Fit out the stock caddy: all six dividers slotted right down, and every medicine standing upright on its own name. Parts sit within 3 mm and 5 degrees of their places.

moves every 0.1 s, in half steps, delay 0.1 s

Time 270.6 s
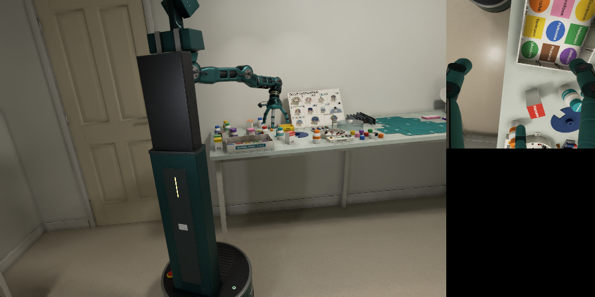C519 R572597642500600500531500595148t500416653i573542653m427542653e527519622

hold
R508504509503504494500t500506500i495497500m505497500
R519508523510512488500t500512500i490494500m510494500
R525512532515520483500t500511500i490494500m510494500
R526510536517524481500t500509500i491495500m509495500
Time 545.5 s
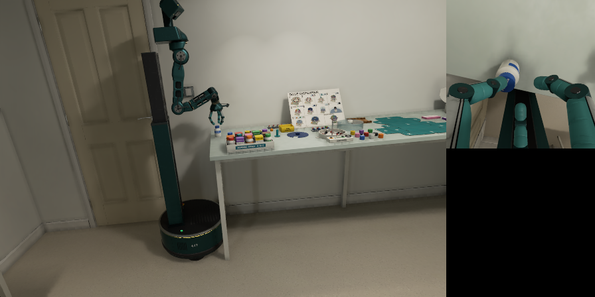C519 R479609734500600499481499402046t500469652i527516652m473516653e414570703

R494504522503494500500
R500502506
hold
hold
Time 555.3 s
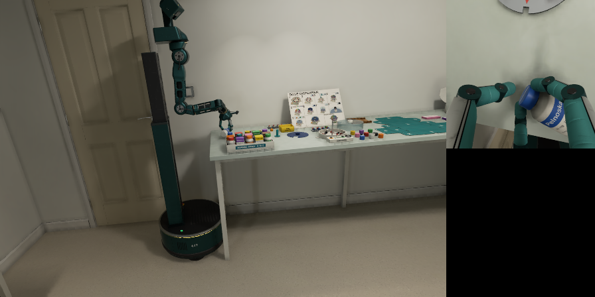C519 R499625734510597520457523412029t500483649i522513652m478513652e419571707

R501516504
R500508500
hold
hold
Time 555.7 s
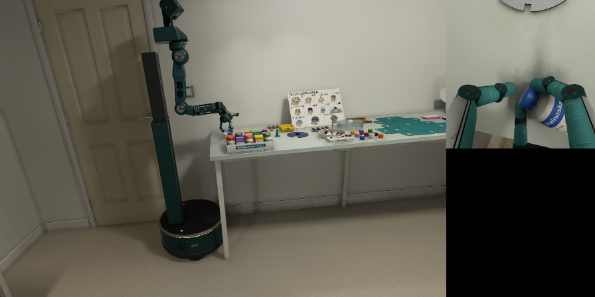C519 R499628735511597521458523413029t500483649i522513652m478513652e420571706

hold
Rt500497501i490495496m509495496
R499498499t500496501i493496497m507496497
R496486493t500495502i494497498m505497498
R493474487i495497498m505497498
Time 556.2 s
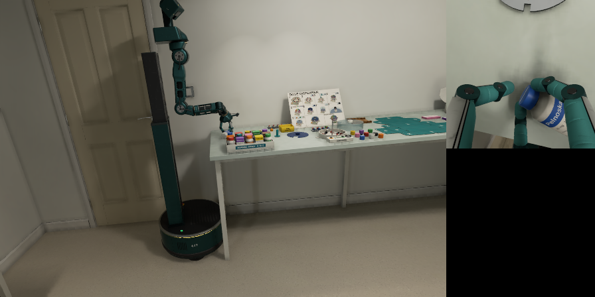C519 R499628735511597521457523413032t500480650i523513652m477513652e420571706

R490470484t500497501i496497498m504498498
R491472481i496498499m503498499
R491474479t500498501
R489476477i497498499
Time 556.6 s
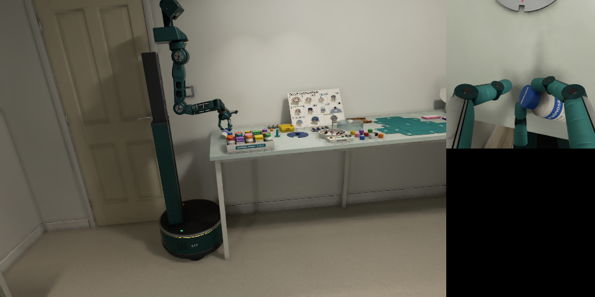C519 R497622731511597521457523413035t500476651i523513652m477513652e418571707

R488478476m503498499
R487482474
R485484473
R485486473
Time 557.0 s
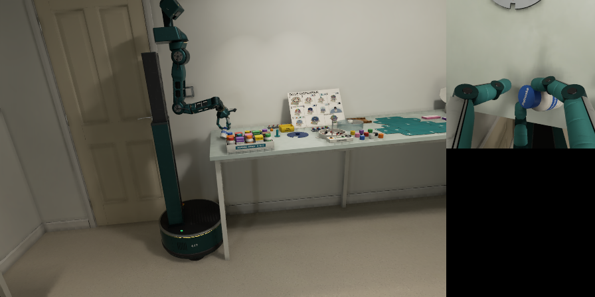C519 R494617725511597521457523413036t500475652i523513652m477513652e416570709

R485490470t500499500
R485494467
R484498468m503499499
R484500468
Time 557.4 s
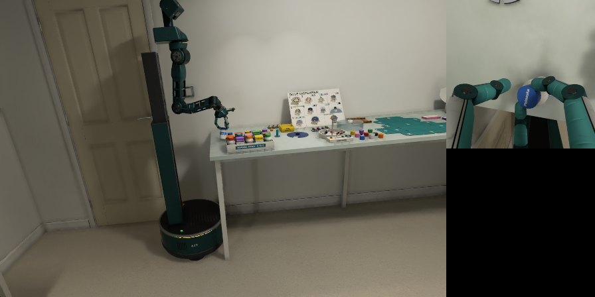C519 R491615719511597521457524413036t500474652i523513652m477513652e415570711

R484502468
R487506471
R492504483
R497502494i498499499
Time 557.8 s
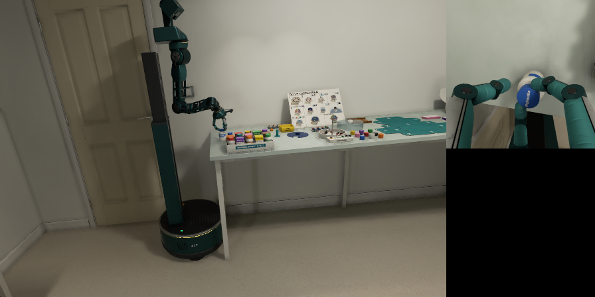C519 R488616712511597521457524413036t500474652i523513652m477514652e415570714

hold
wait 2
Rt500502500i496497499m504498499
Rt500506498i490494496m509495496
Rt500510496i485491493m515491493
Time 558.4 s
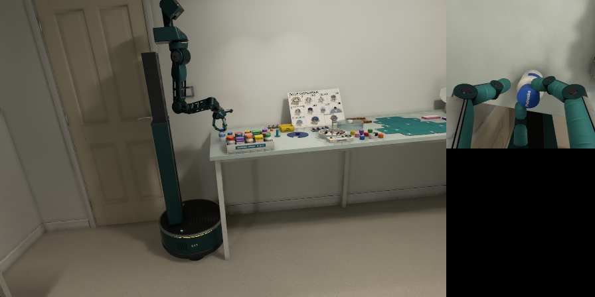C519 R488616712511597521457523413036t500475652i523513652m477513652e415570714

R500496500t500509496i485491493m516491493
R503476497500502500500t500505498
R510454490
R529438475500504500500
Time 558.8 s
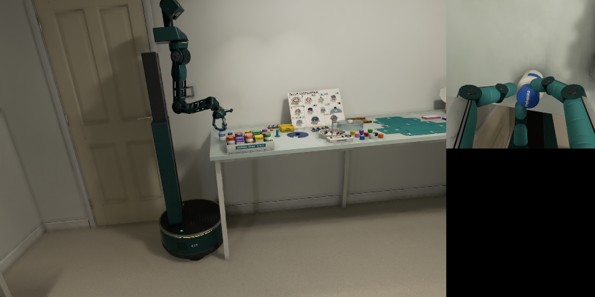C519 R488614712511597521457523413028t500485648i522513651m478513651e416570714

R549432459500508500500t500499500i486492494m514492494
R564438448500512500500i487492494m513492494
R571448441501512501500t500498501m513493495
R574458438501512501500t500499500m514492494
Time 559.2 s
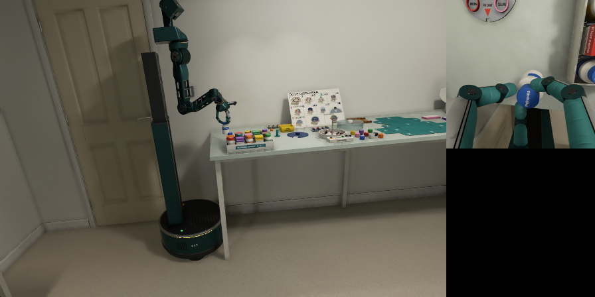C519 R498600704512597520452523415028t500484648i522513652m478513651e428571708

R577464435500512500500t500501500i486492494m515492494
R577470435499512499500i485492493m515491493
R578474434499514499500
R580478433500514500500
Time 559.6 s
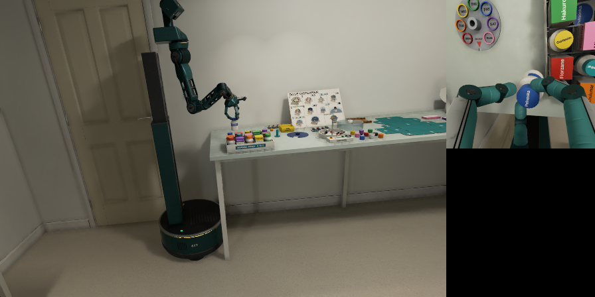C519 R514592691513597519445524420028t500485648i522513651m478513652e446569697

R581482434500514500500t500499500i487492494m513492494
R581484434499514499500t500498501i488493495m513493495
R580488433499514499500t500498501m512493495
R578496434499514499500
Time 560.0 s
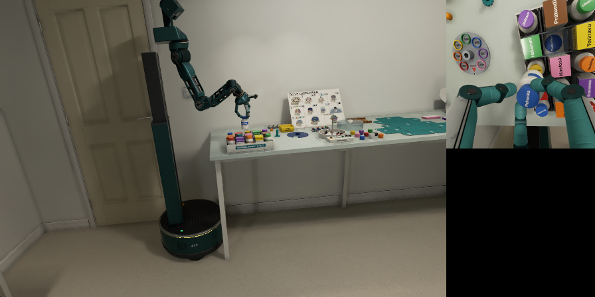C519 R532588677515597518437524426028t500484648i522513652m478513652e461563686

R572508440499514499500
R552522456499510499500
R530530474
R513522490499502499500t500499500m512493495
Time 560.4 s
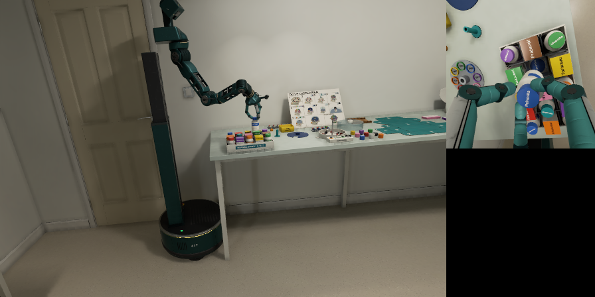C519 R547590664516597517430523433029t500483649i522513652m478513652e472555678

Ri489493495
hold
Rt500501499i487492494m514492494
R500500500t500503499i485492493m515491493
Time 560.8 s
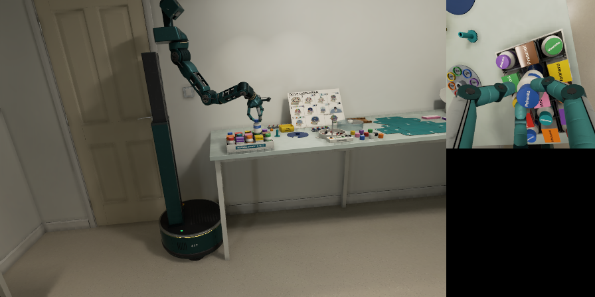C519 R549593663517597516430523433030t500482649i522513652m478513652e473554678

R500510500
R497536497501500499500
R497556497503500497500t500499500
R497560500i487492494m513492494
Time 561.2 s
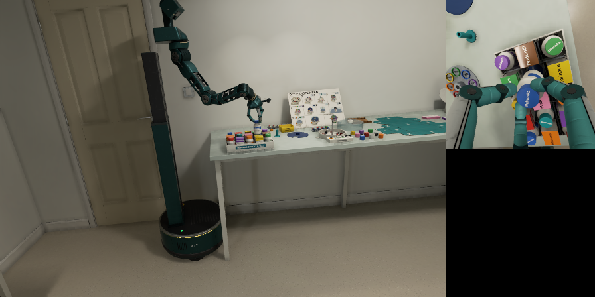C519 R549596663517597517430524433028t500485648i522513652m478513652e472555678

R497556500t500498501i488493495m512493495
R500556500t500500501i486492494m514492494
R500550500t500501499i485492493m515491493
R500534500t500501499m514492493
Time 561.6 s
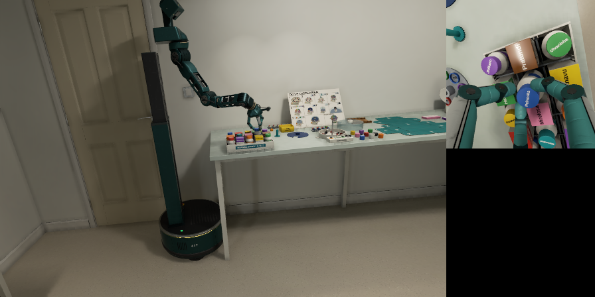C519 R549609663518597518430525433029t500483649i522513652m478513652e471555678

R500520500t500499500i487493494m513492494
R500510500t500500501i486492494m514492494
Rt500499500i487493494m513492494
R500500500t500495502i493496497m507496497
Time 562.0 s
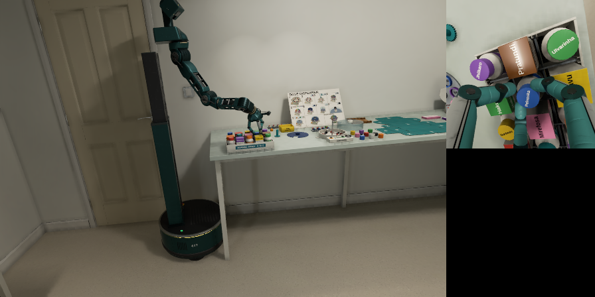C519 R549614663518597517430525433028t500483648i522513652m478513652e472555678

Rt500488504i501501500m499500500
Rt500486504i505503501m495503501
Ri505503501
Ri505503501m496502501
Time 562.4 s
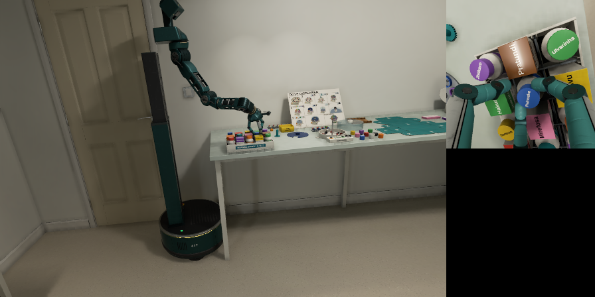C519 R549614663518597517430525433039t500473652i524514652m476514652e472555678

Ri502501500m498501500
hold
hold
hold
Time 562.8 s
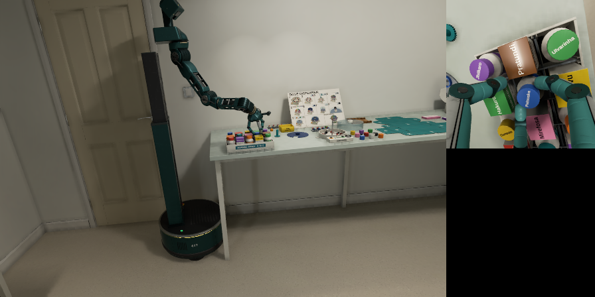C519 R549614663518597517430525433047t500468653i528516652m473516652e472555678

R500476500
R499454496
R492448477500506500500
R483456453500512500500t500497500i502501500m498501500
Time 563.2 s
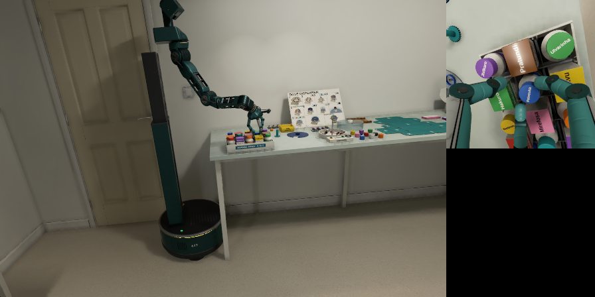C519 R549610662518597517430525433047t500468653i527516652m472516652e471555678

R475470427500516500500t500492500i507504500m494504500
R470486407501520501500
R467498399501522501500
R467500399500522500500
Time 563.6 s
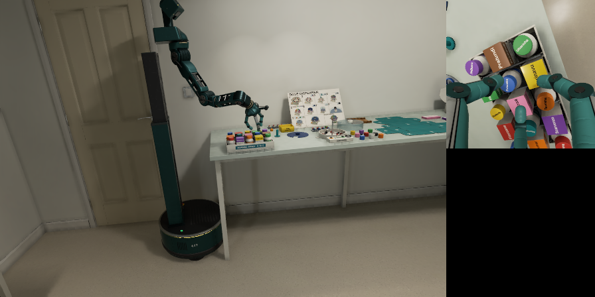C519 R544603648520597516423525442059t500462653i532519652m468519652e469554672

R467502402499522501500
R470502404499522501500
R474502420500518500500
R480500439499514499500
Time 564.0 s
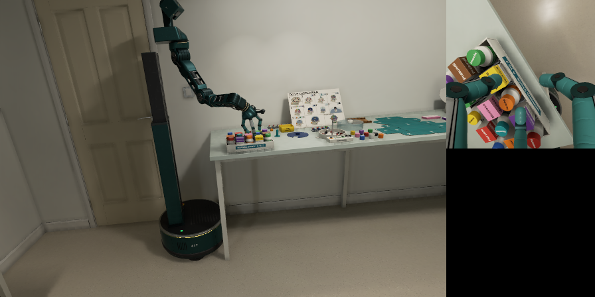C519 R537603626522597512414525456062t500461653i534520652m466520652e467548662

R490500466497508500500
hold
hold
R500500503500500500500
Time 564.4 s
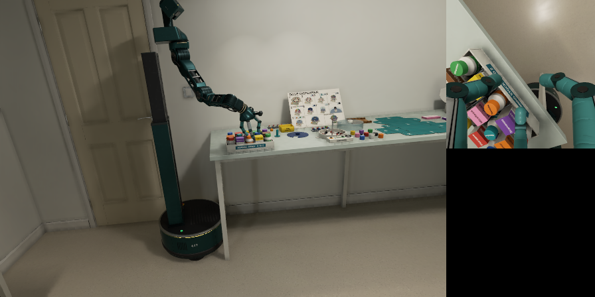C519 R535604617523597510411525461062t500461653i534520652m466520652e467545657

hold
hold
hold
hold
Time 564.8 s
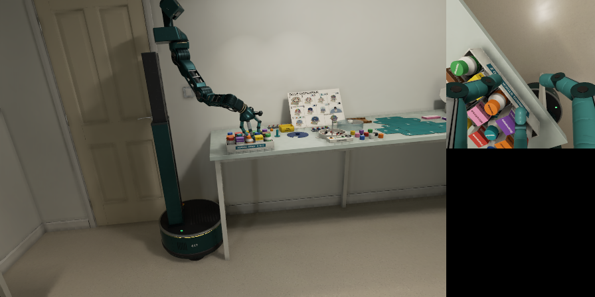C519 R535604618523597510411525461062t500461653i534520652m466520652e467546657

hold
hold
hold
hold
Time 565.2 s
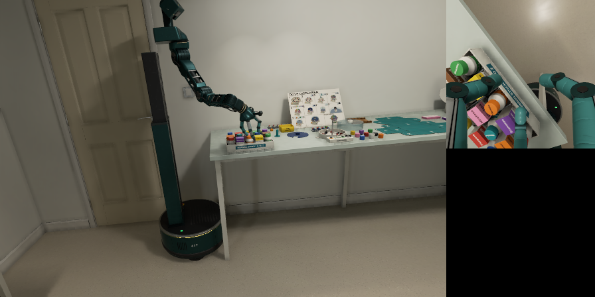C519 R535604618523597510411525461062t500461653i534520652m466520652e467546657

hold
hold
hold
hold
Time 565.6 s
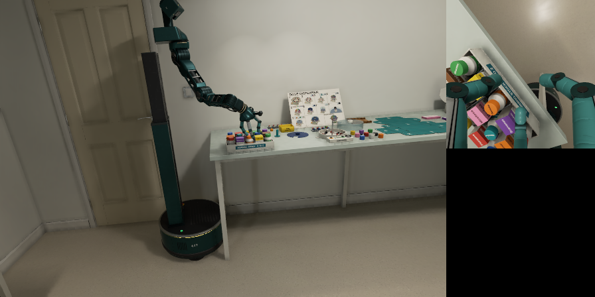C519 R535604617523597510411525461062t500461653i534520652m466520652e467546657

hold
hold
hold
hold
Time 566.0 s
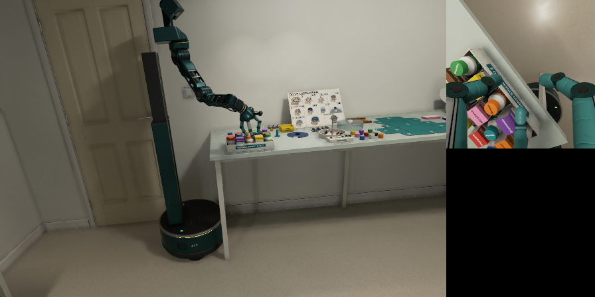C519 R535604618523597510411525461062t500461653i534520652m466520652e467546657

done
